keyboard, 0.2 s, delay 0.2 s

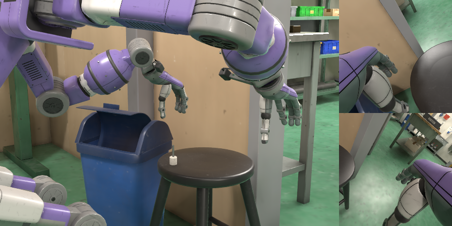R 251 265 999, 10 99 13, 62 -17 77, 96, tips 15 -12 123, 21 106 124, 4 107 125, -13 107 122. L 9 295 1337, 3 100 4, -75 5 -66, 66, tips 15 -6 124, 21 -87 125, 4 -87 125, -12 -88 122. Camera 878, 0 22 98, 100 1 0

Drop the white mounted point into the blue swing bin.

L> d1 f9 s40 k1 e2 j1 x1
